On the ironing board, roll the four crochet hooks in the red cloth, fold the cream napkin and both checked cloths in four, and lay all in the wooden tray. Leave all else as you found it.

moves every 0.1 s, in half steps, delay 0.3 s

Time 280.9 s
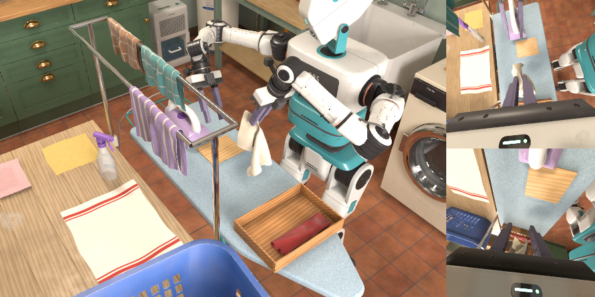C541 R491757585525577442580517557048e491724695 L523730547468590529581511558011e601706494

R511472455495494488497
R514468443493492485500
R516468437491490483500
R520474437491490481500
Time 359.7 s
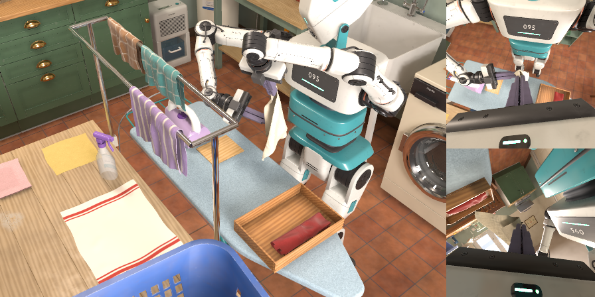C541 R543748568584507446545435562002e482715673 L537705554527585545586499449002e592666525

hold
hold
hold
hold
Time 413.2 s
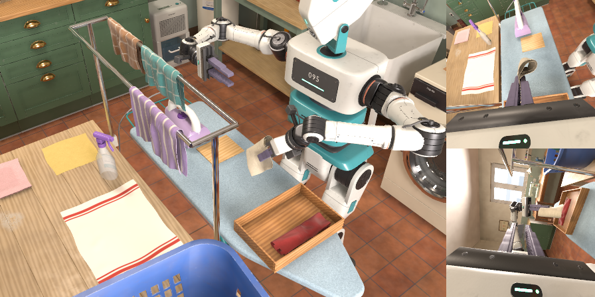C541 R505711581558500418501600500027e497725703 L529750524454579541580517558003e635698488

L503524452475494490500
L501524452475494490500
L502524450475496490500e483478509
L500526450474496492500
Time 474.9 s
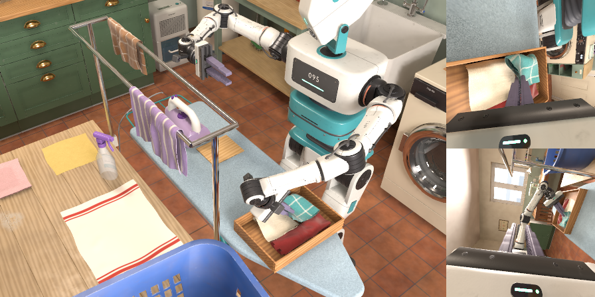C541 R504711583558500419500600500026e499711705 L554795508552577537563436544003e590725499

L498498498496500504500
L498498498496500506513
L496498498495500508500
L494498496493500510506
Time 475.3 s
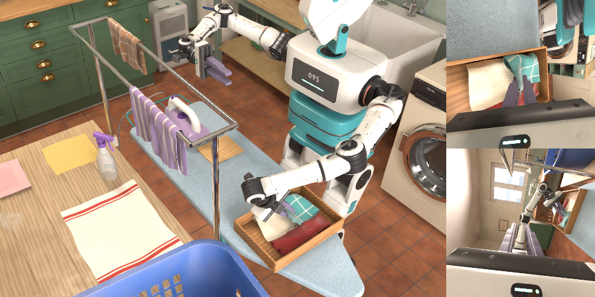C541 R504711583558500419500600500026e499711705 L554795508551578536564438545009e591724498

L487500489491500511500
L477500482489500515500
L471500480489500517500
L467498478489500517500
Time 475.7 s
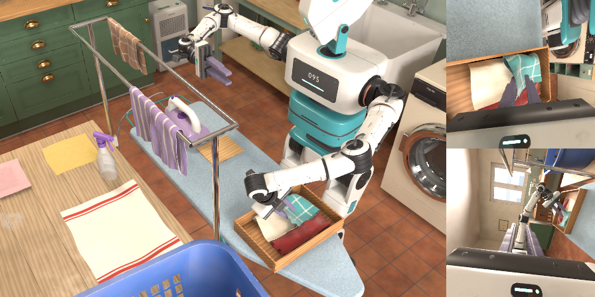C541 R504711583558500419500600500026e499711705 L554795507546582533567443548023e594722496

L464494475489498515500
L462488475491500511500
L469482480493500512500
L479478486493500512500
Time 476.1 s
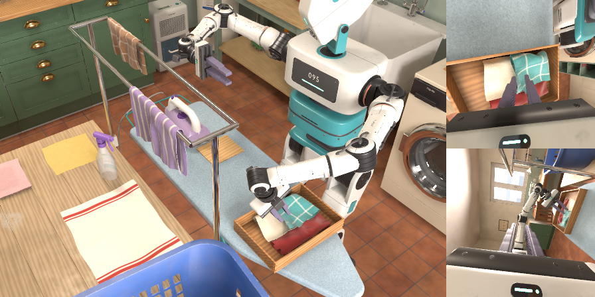C541 R504711583558500419500600500026e499711705 L549795503537589526573454551023e596719495

L490472495495500510500
L500466504497500508500
L505462508497498508500
L507458511497498508500e533466488
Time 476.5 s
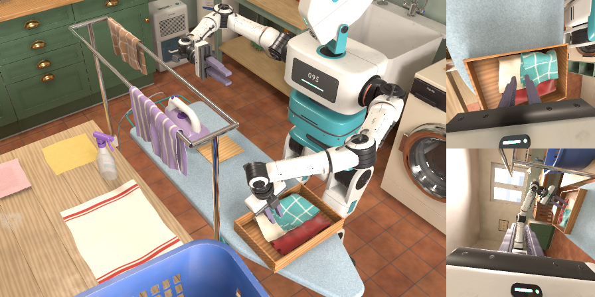C541 R503711583558500419500600500026e499711705 L541791498527594520577466555023e596716495

L509458513497500508500
L509460513497500508503
L509462513501498508500
L509462515503498510504
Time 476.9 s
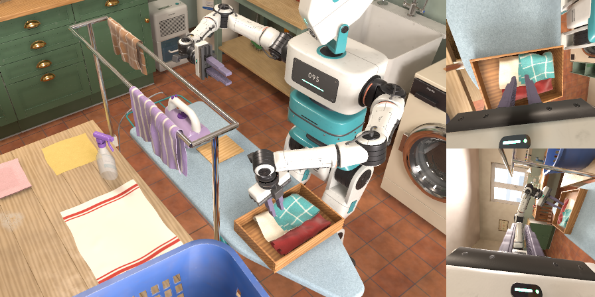C541 R504711583558500419500600500026e499711705 L542783499521596518578473556023e602710493

L511466517503498510500
L513466519503498510500
L515466519505498510500
L515468519505498508503
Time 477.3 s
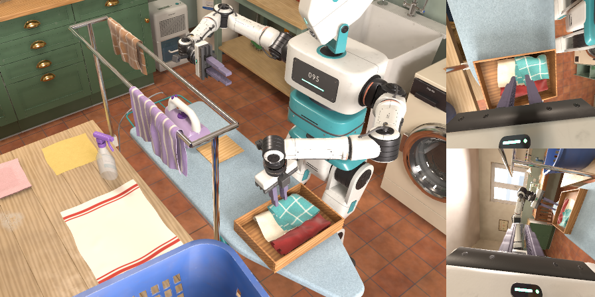C541 R503711583558500419500600500026e498711705 L544774502514598517580479557027e609705490

L515472517503500508500
L513476515503500508500
L509484513
L505490508502500502500
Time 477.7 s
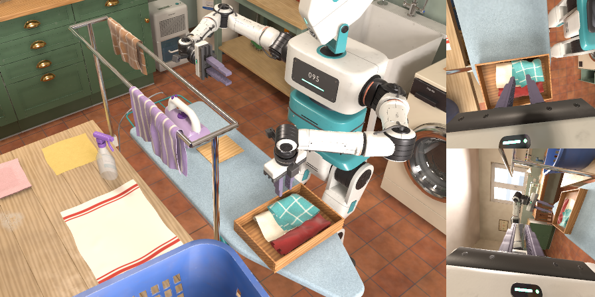C541 R504711583558500419500600500026e498711705 L547767507506598520580483558030e618703488

hold
hold
hold
L502504500
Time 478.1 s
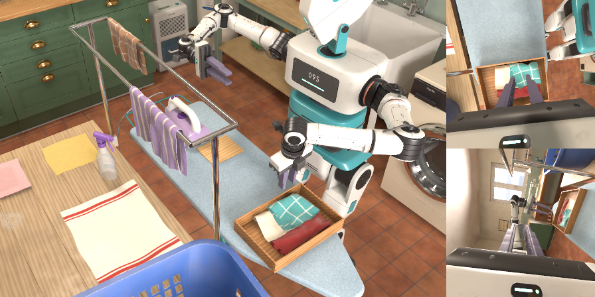C541 R504711583558500419500600500026e499711705 L549763509501598522581486557030e622702488

L508510501498500500494
L514520499496500498500
L520526497494500498488
L524534498494500498500
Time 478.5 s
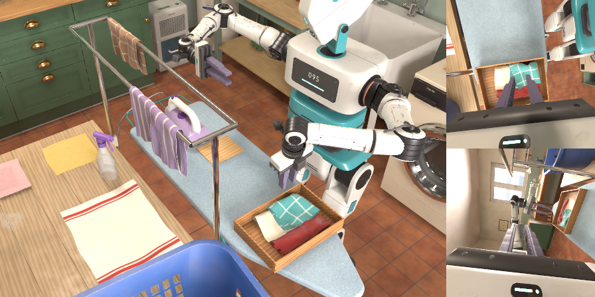C541 R503711583558500419500600500026e499711705 L549763510501598522581486557030e623702488

L526538498492500497494
L526540498492502497500
L524540498492502497496
L522542498492500495500
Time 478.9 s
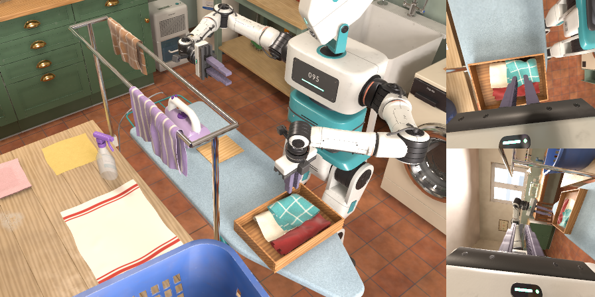C541 R503711583558500419500600500026e499711705 L553768509503598518581487558018e626704487

L522542498492500495494
L522542498494500498500
L520544499494500500500
L520544501
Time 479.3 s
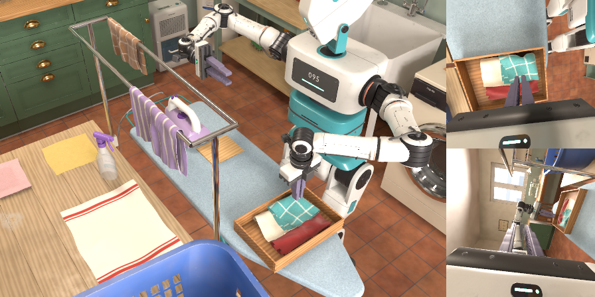C541 R504711583558500419500600500026e499711705 L559778509505599512581489558006e628707486

L518544501496502500500
L514544499
L508544501496500500500e496508500
L504542500
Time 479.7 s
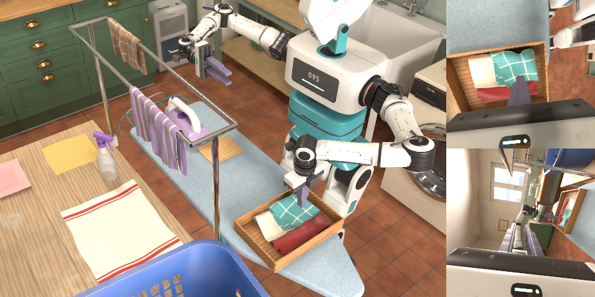C541 R504711583558500419500600500026e499711705 L564788509506600507581490558000e631710485

L500534500
L500524500
L500514498
L500508500
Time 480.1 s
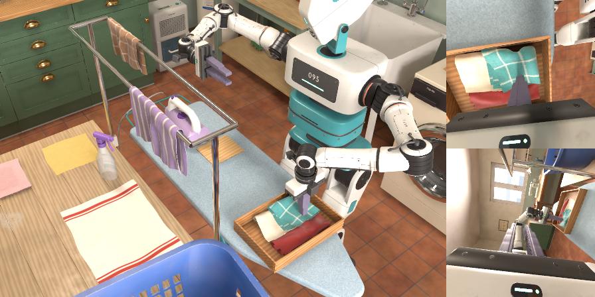C541 R503711583558500419500600500026e499711705 L565798509507600505581491558000e631713485

hold
hold
hold
hold
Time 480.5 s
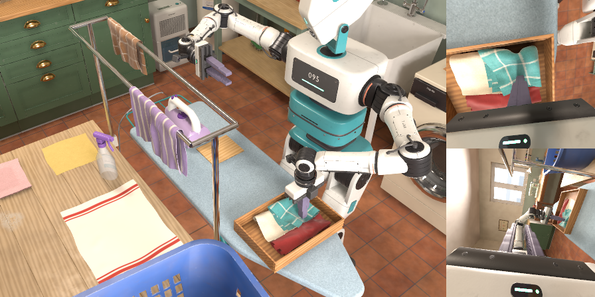C541 R504711583558500419500600500026e499711705 L565801509507600505581492558000e630714485

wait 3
L500502500
hold
L500502500
L500502500
L500502500
L500502500
L500502500
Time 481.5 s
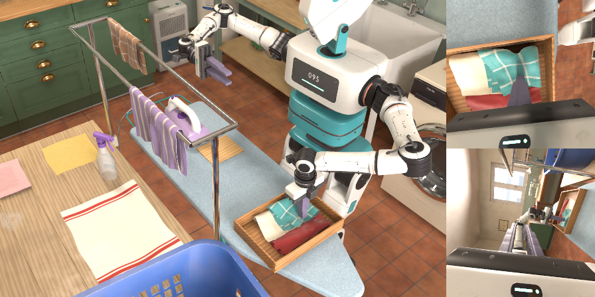C541 R504711583558500419500600500026e499711705 L565801509507600505581492558000e630715485

hold
L498502498
L494502498
L492502497
L492502497
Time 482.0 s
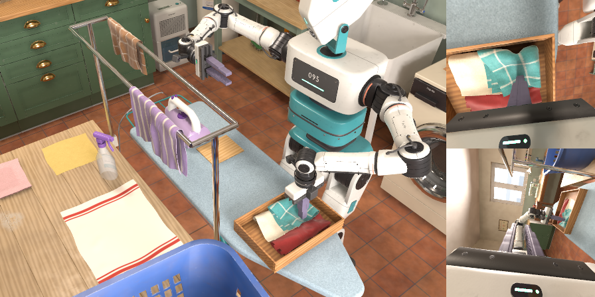C541 R504711583558500419500600500026e499711705 L565802509507600505581492558000e630715485

L490502497
L490502497
L490502497
L492504499
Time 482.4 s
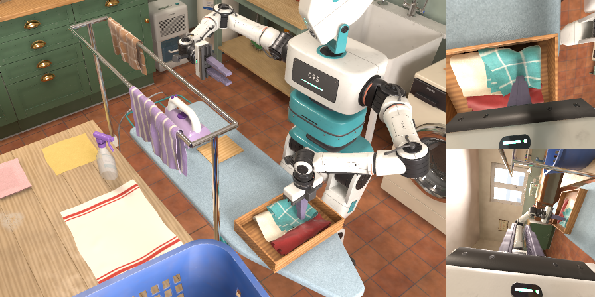C541 R504711583558500419500600500026e499711705 L564802508507600505581492558000e629715485

L492504497
L492504497
L494506500
L496506500
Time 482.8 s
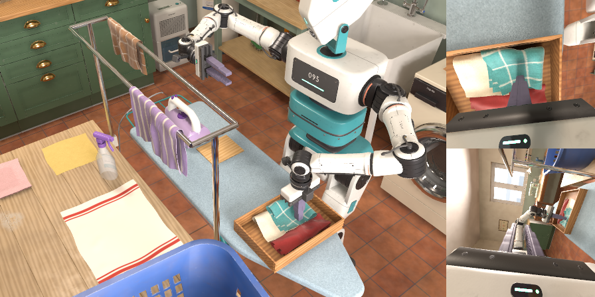C541 R504711583558500419500600500026e499711705 L562803508507600505581491558000e627715485

hold
hold
L500502500
L500498500
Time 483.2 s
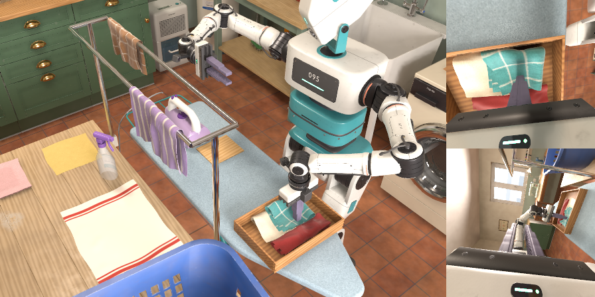C541 R504711583558500419500600500026e499711705 L561803507507600505581492558000e626715485

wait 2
L498500498
L496500498
L494500498
L492500495
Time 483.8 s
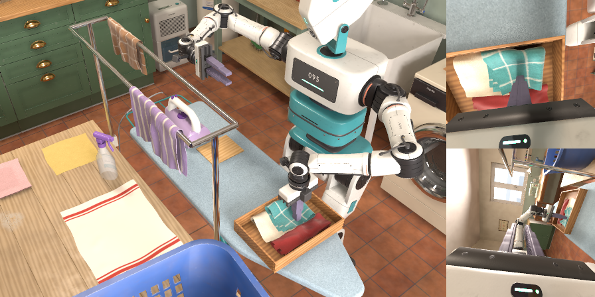C541 R504711583558500419500600500026e499711705 L560803507507600505581492558000e626715485

L490500495
L492500497
L494500498
L494500496
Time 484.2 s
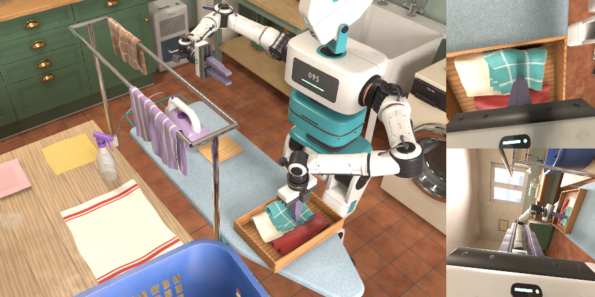C541 R504711583558500419500600500026e499711705 L559803506507600505581492558000e625715485

hold
hold
hold
R496498504502502500500
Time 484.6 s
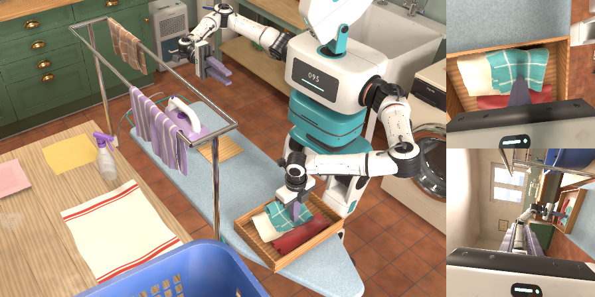C541 R504711583558500419500600500026e499711705 L558802506507600505581491558000e624716486

R489496507504506500506 L500498500
R483492515506514500500 L500494500
R476490522508518501511 L500492500
R470486528512522503500 L500488502
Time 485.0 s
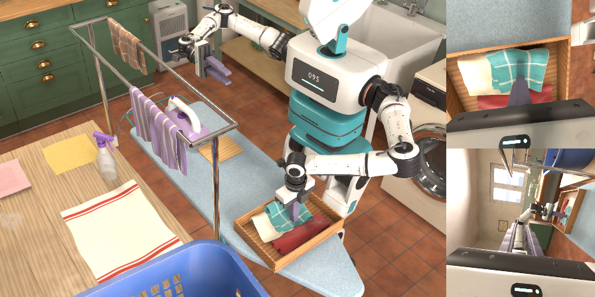C541 R503711583557501418500600501026e499711705 L558802506507600505581492558000e624716486

R462486531514526503505 L500486500500500500510
R460486533514526503500 L500486500500500498507
R460486533514526501506 L500486500
R460484533512526501500 L498484500
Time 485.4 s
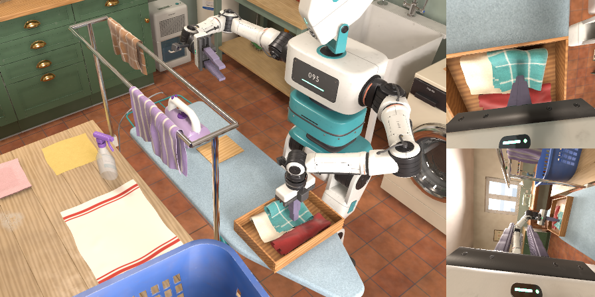C541 R497708589544508411499600509042e504720711 L558800506507600505581492558000e624715486

R460486533512526503505 L498482500500500500504
R459486535514526503500 L500482500
R459486535514526501505 L500482500
R457486535514528501500 L500482500
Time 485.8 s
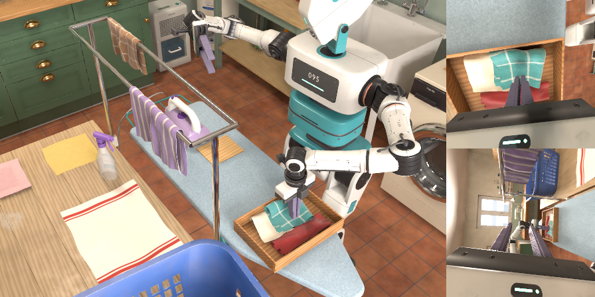C541 R488705596525518405500598518053e508729714 L557797506508600505581491558004e624714486

R457486535514528503506 L500480500500500500505
R457486537514526503500 L500480500
R457486537514526503505 L500480500500500500506
R457486537514526503500 L500480502
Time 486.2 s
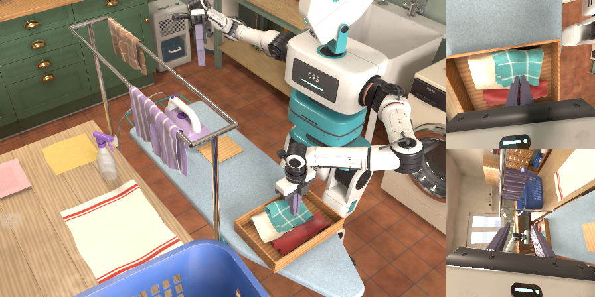C541 R478702604504528404503596528064e510731715 L557793506508600505581491558004e624712486

R457486537512526501506 L500478502
R457486539512528499500 L498478500502500502500
R457488539512528497506 L498478500504500502505
R455488537512526495500 L498476502506500502500
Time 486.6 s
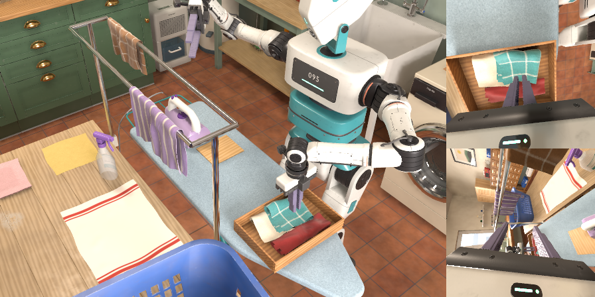C541 R469698613484538409508593537075e509729715 L557788506507600505581491558010e625710486

R453486537513526493506 L498474504506500504503
R453486537513526493500 L498474504504500504500
R453488535511528493505 L498474506504500504503
R451488535511528493500 L496472506506500504500
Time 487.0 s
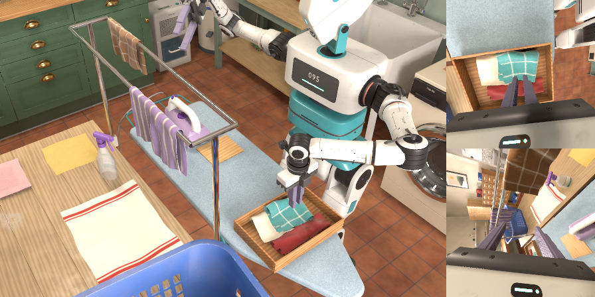C541 R460696620470546416518589542081e507725714 L557783506506600508581491558015e626709486

R449488535513526493507 L496470506506498504503
R449488535513526493500 L498468506506498504500
R449488535513528493506 L498468506506500504503e508484503
R449488535511528493500 L496468506506500504500
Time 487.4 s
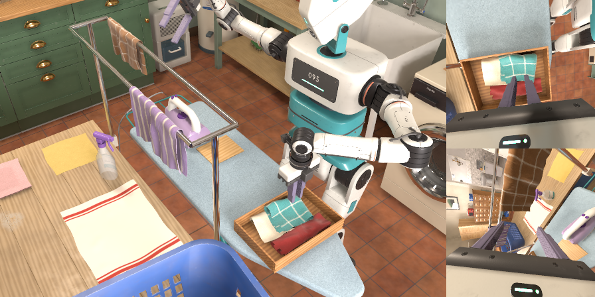C541 R449693628456555428532584544092e505717712 L556777507502599511581492558021e629707486

R449490535511526493504e487462479 L495468508506500504500
R454490531510524495500e486466477 L495470508
R460492525510522495500 L498474506504500502503
R471494520506516496500 L498482504
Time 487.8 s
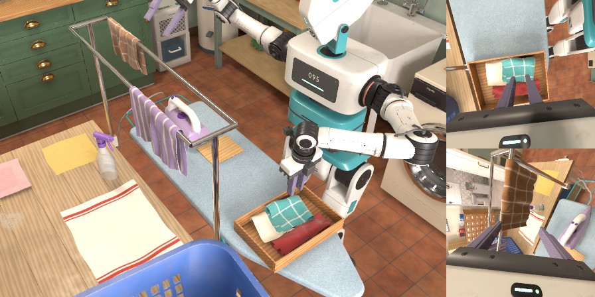C541 R438690636447564444546577544105e503707709 L556770509498599515581492558027e631705486

R483496511504508498500 L500488502502498502500
R492498505502504500500
hold
hold
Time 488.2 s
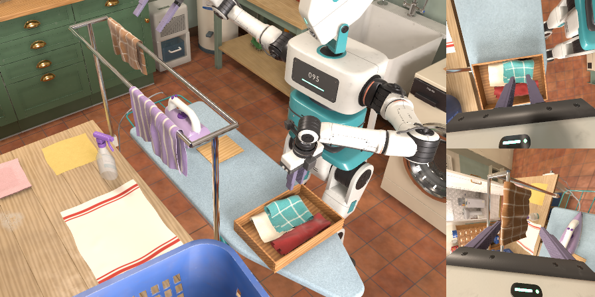C541 R429688642442570457557572541109e501701704 L555764510496598518581493558030e631703486

R498500498 L498498500502500502500
R494500496500500498503 L498492502506500504504
R487502489502500496500 L498484504511500509500
R481502485504500496505 L498478504515500513507
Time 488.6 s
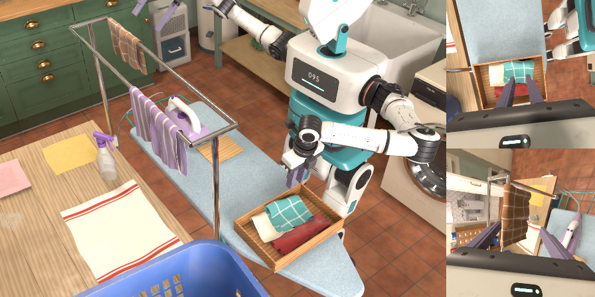C541 R428688642442570459557572541109e500700704 L555764510495598518581493558030e632703486

R477504482504500494500 L496474506517500515500
R475506482504500494500 L495470508521500518504
R473508482504500494500 L495468510523500520500
R475508482505500492504 L495470510523498520504
